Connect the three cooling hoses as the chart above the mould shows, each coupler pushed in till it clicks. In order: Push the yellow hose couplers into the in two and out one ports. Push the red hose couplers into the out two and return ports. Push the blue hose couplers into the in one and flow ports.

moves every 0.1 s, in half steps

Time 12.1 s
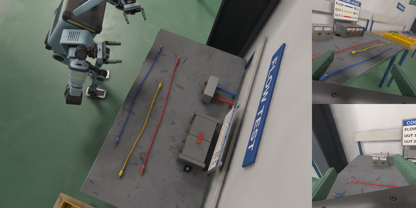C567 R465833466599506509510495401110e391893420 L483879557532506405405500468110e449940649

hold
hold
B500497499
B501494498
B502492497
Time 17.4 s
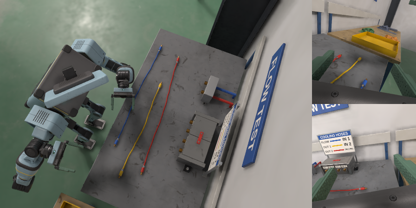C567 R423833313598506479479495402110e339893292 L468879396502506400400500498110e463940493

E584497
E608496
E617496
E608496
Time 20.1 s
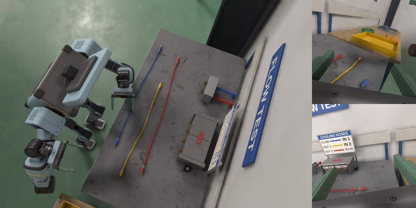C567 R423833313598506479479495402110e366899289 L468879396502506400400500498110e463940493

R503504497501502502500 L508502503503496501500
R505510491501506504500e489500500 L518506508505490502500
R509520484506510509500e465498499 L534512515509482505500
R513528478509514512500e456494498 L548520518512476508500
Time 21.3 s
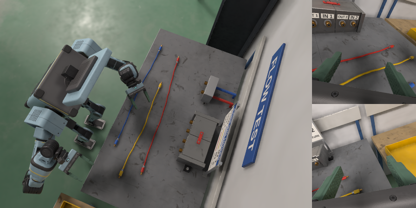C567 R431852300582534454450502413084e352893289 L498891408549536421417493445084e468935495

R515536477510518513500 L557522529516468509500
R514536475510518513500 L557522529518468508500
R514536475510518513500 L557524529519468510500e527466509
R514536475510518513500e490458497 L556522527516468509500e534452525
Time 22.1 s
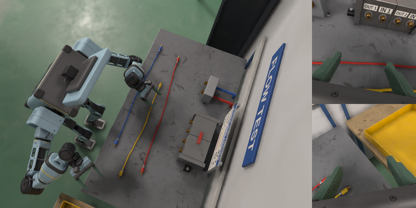C567 R438870290556556439426501433084e355883287 L520900421574557465458500409084e479920499

R523534510502522506500e566514498 L510510524503464501500e518468502
R524534516501524502500e558494499 L508510525501464502500e519464503
R523530519500522500500e538472498 L507510523500468500500e517466504
R517524517500516500500e521456498 L505508517500474500500e515472500
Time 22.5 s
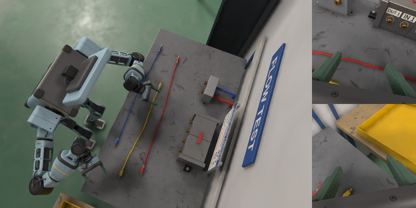C567 R444876294544557431416500446084e367882286 L522902427581557485482500402084e483913500

R514522514500516500500e516450498 L504506516500478500500e513476499
R515524516501516502500e520446501 L504506516500476500500e510480494
R517524517501514502500e523446504 L504508516500476500500e514466497
R517526515500516500500e526446507 L501508514500478500500e525428514
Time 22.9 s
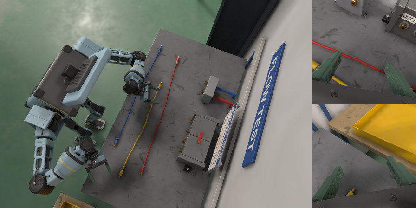C567 R447881297536557426410500457084e372870287 L523904430582557500500500400084e486907499

R517528517500518500500e537442511 L503508518500474500500e532388515
R521532520501522502500e548438518 L505508524501468502500e527372509
R521534522501524502500e558440522 L504510526501464502500e519380493
R521534522500524500500e562448527 L503512525500464500500e511398479
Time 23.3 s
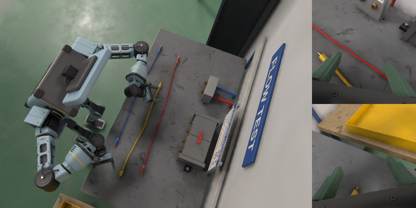C567 R452888301522557421404500473084e382857290 L524906435580557520524500403084e492882501

R523534521500524500500e566456530 L503512525500464500500e507414474
R524534523500524500500e567466534 L501510525499462503500e501428470
R523534525500524500500e568476536 L501510525498462501500e500440468
R523534525500524500500e566484536 L501510525500464500500e495452470
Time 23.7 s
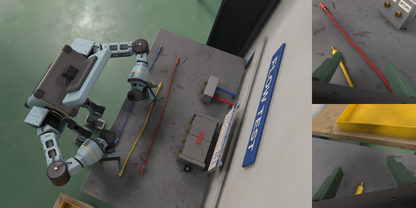C567 R457896306507557418400500491084e397849298 L525908441571557542551500414084e492865494

R525534525502524499500e565488539 L501510523500464500500e494462468
R525536525502524499500e561494540 L500512522500464500500e498470468
R523536525500524500500e558502539 L500510522500464500500e496474469
R523536525501524502500e557508540 L498510522501464502500e497480471
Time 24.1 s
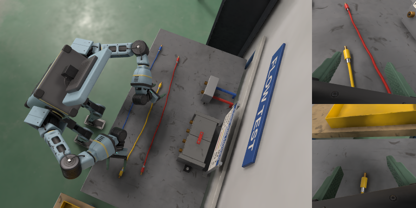C567 R462904312492557418401500510084e411848307 L525911446556557560573500432084e491858487

R525532525500524500500e554510539 L498510522500464500500e493484472
R523534525500524500500e550514540 L498512522500464500500e497488475
R523534525500524500500e547512542 L499510520500464500500e496490480
R522532524502522499500e543508543 L498508518500466500500e497494482
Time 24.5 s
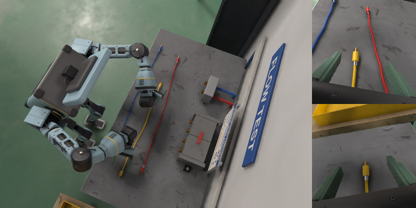C567 R468911317476557421404500529084e422851316 L524913450538557573589500454084e490855482

R518526519500516500500e532504537 L497508514500474500500e499496486
R511516513500512500500e522502528 L499506509500484500500e500498494
R505508507e510498515 L500502504500492500500e500500496
hold
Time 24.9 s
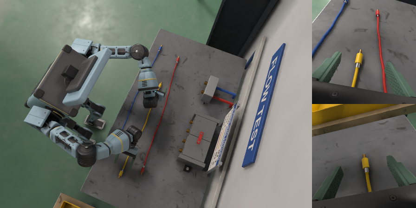C567 R470914320471557424407500536084e428851322 L524914452529557577594500465084e490855480

R500500500
hold
R500500500500500500460 L500500500500500500460
R499504498500500500460 L501506502500500500460
R500512496500500500460e501498504 L500512504500500500460e499496498
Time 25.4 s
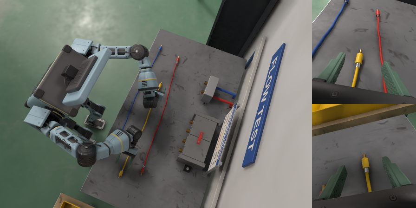C567 R470915320471557424407500536061e428851322 L524915452529557577594500465063e490855479

R500524494500500500471e506496509 L499524509498500501469e497492497
R499532492e507504508 L499534513498502501500
R498538490500502500500e507516502 L500540515
R499542487 L500542515500502500500
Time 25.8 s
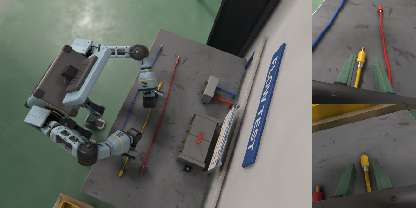C567 R469921318470557424407500537032e429853323 L524921455530558576593500464032e490856480

R498540490 L500540511
R497536493 L501536508
R498528494 L500528506
R499518496 L500518504
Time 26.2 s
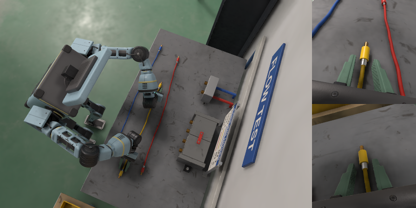C567 R469929316470557424407500537032e430857323 L524929457530557576593500463032e491860480

R499508498 L501508502
hold
hold
R500500500500500500468 L500500500500500500468
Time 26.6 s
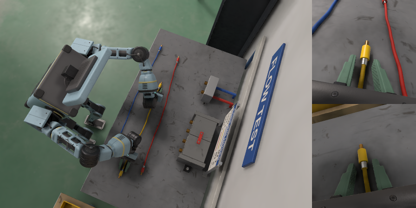C567 R469930316470557424407500537032e430858323 L524930457530558576593500463032e492861480

hold
hold
hold
hold
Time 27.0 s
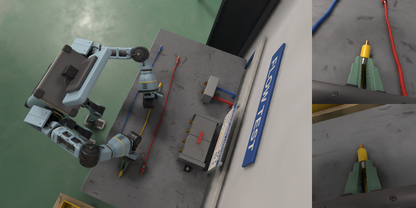C567 R469930316470557424407500537010e430858323 L524930457530558576593500463010e492861480

R501494502 L500494500
R501484502 L499484498
R507470506500496500500 L502470493500504500500
R514460509500492500500 L506460487500508500500
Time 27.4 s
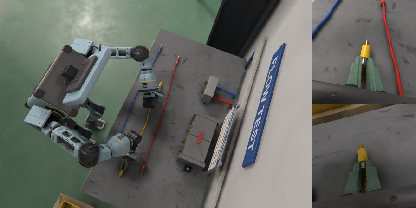C567 R470927316471557424407500536010e430856323 L524927457531558576593500462010e491859481

R526460511500482500500 L514460482500518500500
R538466515500472500500 L522468474500528500500e491468495
R545474517500468500500 L529474469500532500500
R550476517500464500500 L532476468500534500500
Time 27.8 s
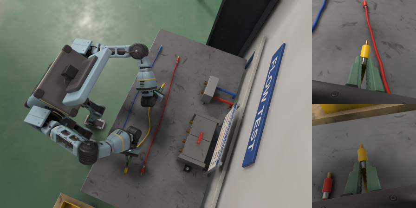C567 R477919319485557419402500518010e430851325 L529919451544557569584500446010e490852480

R552478518500462500500 L532478468500536500500
R553478520501462497500 L532476468500538500500
R551478521501464497500 L531478469500538500500
R551478521500464500500e497480510 L530478467500536500500
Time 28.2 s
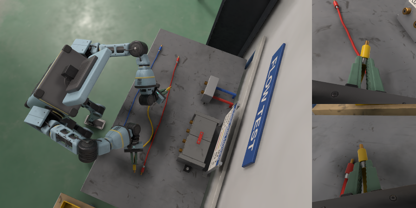C567 R489914323509558419401501489010e429847327 L536914444562557554565500424010e488848482

R553478524500462500500 L528480463498536501500
R551482527500462500500e496500495 L525482460498538501500e502500521
R550486534500464500500e499510492 L520484453500538500500e504508520
R551490542500464500500 L516490448500536500500
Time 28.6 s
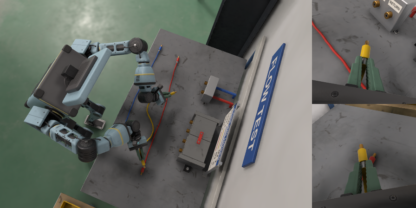C567 R500910330531557424408500462010e429846327 L541910435574558534541501409010e488848486

R553492548500464500500 L514492443499536498500
R554494550502462499500 L511494440499536498500
R553494552502462499500 L508494439500538500500
R552494550499462498500 L508494439500538500500
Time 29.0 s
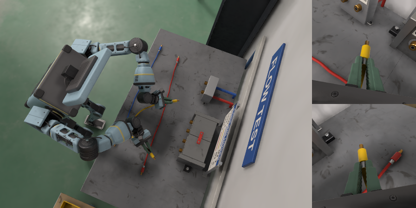C567 R512908341551558436422500437010e431846329 L544909422581557512515501401010e488848486

R550494551499464498500e507498512 L509494441498536501500e499498498
R551494553502464499500e507498512 L509496441498536501500e499498498
R553498546502464499500e507506506 L512500444500536500500e501506497
R553510535500464500500e507516502 L518508448500536500500e504514500
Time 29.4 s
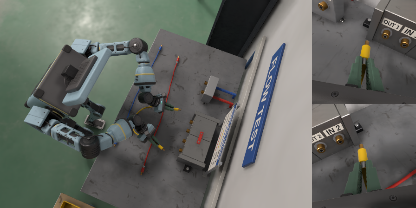C567 R523908352567557453442500418010e432847332 L546908409581558490487500401010e488848485

R552522518500468500500e507524497 L530522456500532500500e507522502
R552534501500472500500e508532493 L541534467500528500500e510530498
R546536492502478499500e509534494 L540536476498520501500e509530496
R539530489502486499500 L535528484498514501500e506522493
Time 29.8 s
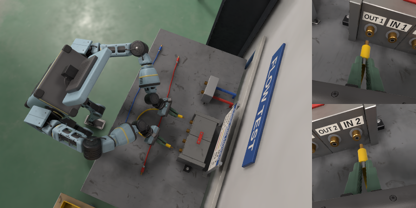C567 R535914353575557468461500408010e434853331 L554914401577558473466500406010e490854484

R524518490500494500500 L524516490500508500500e505516490
R513506495 L515506494
R506504498
R502500499
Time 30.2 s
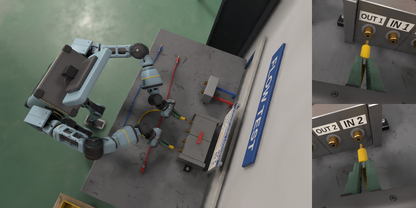C567 R539916352576557470464500407010e435856332 L557917399576558470463500407010e491856483

hold
hold
R504500500499498498500 L504500499
R508502499 L507502497
R514502499 L513504495
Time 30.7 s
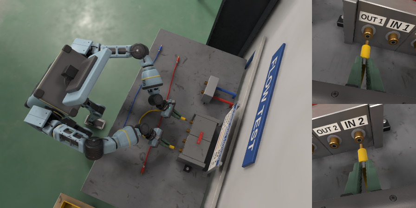C567 R540916352577557471464500407010e436856332 L558917399576558470463500407010e491856482

R518502497 L517502495499498498500
R520502496500498500500 L519500493
R517500495 L517500493
R513498495 L513500495
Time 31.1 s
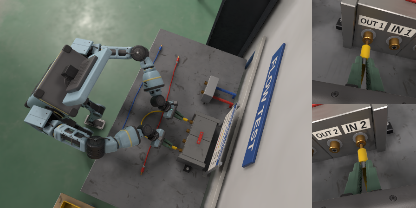C567 R544917351577557471465500406010e437858334 L562917398576557471464500407010e491858480

R507500497 L507500497
R504500499
R502500499 L502500499
hold
hold
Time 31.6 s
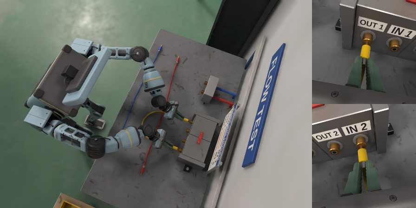C567 R545917351577557471465500406010e438859334 L563917397576557470464500407010e491859479

R512502493499500498500 L514502497
R524504484497502499500 L526504494499500498500
R527506481497502499500 L530506495
R526506479 L531506496
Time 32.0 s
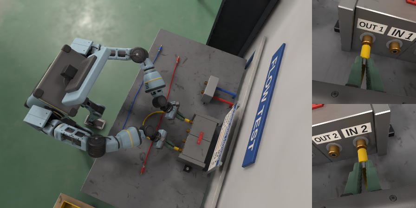C567 R547917350577557471465499406010e439861336 L565917396576557470463500407010e491860477

R530506478499502496500 L535506495501498497500
R532508477 L537508496
R529508476 L535508497
R533508474 L537508496
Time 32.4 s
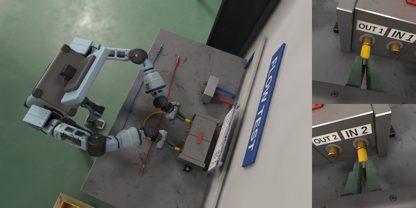C567 R548917349577557471465500406010e439863337 L566917396576558470463500407010e491861476

hold
R529506476 L535508497
R519504484 L525506499e498496494
R510500492499502498500 L513502499499498496500
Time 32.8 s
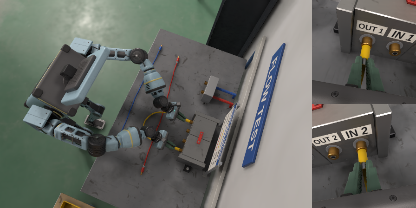C567 R548917349577557471465500406010e439862337 L566917396576558470463500407010e491860476

R501498497e496484500 L503500501497500499500
R495496504500500500500 L496496501
R493494505 L494496500
hold
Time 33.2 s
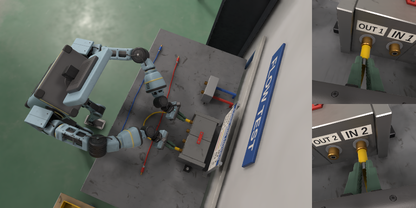C567 R548917349577557471465500406010e439860336 L566917396576557470463500407010e491859477

L494496500500500500500
hold
hold
R495496504502500499540 L496496500500500500540
R499496503502500499540 L496496500500500500540
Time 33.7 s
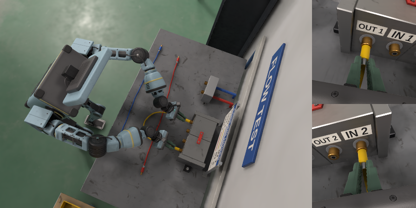C567 R548917350577557471465501406018e439860336 L565917396576558470464500407020e491859477

R499494503500500500540 L496494500500500500540
R499494503500500500530 L498494501500500500529
R495486504 L495482504
R486472503 L486466508500498500500
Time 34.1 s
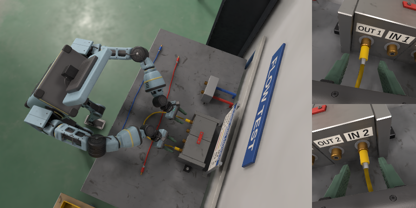C567 R547914350577557471465501406056e438859336 L564914396576557470464500407056e491857478

R474460499500504500500 L477458518500494500500
R467458492500510500500 L475462529500488500500
R464472473500518500500 L481476540500478500500
R461490455500526500500 L489492547500468500500e495484504
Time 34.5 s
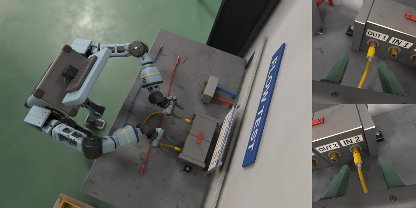C567 R539907346574557464456501410056e435852332 L559907404579557480476499403056e489852483

R462502442498532501500e489486489 L492504550502464499500e495488493
R461506440498534501500e493490492 L491506553502462499500e496492491
R461506440500534500500e492494490 L491506553500462500500
R459508439500534500500 L492508555500462500500
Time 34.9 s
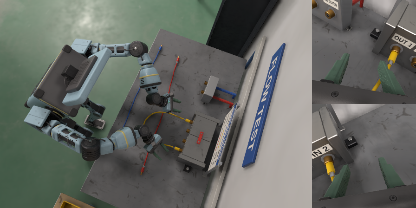C567 R531908333563556446434501425056e432850330 L558908415582557503504500400056e489850482

R459508439500534500500 L490506556502462499500
R459508439500536500500 L489508554502462499500
R459508439498536501500 L489506554500462500500
R459508441498534501500 L487506555500462500500
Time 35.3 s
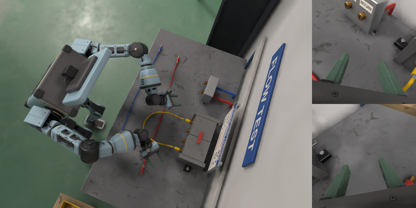C567 R521910320546556431417500445056e431851327 L555910428578557527533500406056e489851481

R458506443500534500500e493514483 L487506555500464500500
R458506441500534500500e495520481 L486508553502462499500
R458508441501534502500 L488506552502462499500
R458506441500534500500 L487506550500464500500
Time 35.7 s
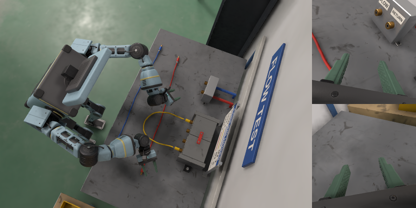C567 R512911307527557422405500468056e430855323 L552911439567556548558500419056e489852480

R458506443500534500500 L485506553500462500500e501506497
R459506445498534501500 L485506553501462502500e500504496
R456508444498534501500 L486504551502464499500
R456506444500534500500 L484506552502462499500
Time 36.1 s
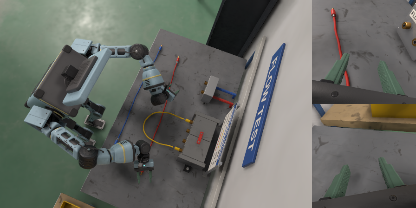C567 R502913294506556418400500493056e429857321 L549912451551556565579500438056e490853480

R457506446500536500500 L484508552500462500500
R457508446500534500500 L483506550500462500500
R461508449500532500500 L484504547502464499500
R462506453500530500500 L485504544502468499500
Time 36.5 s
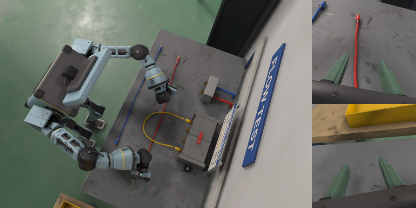C567 R493914282485557419402501519056e428861319 L545914462531556577593500463056e491857481

R472504466498522501500 L490504534500476500500
R482502477498514501500 L493502520500484500500
R492500490500508500500 L495502509500492500500
hold
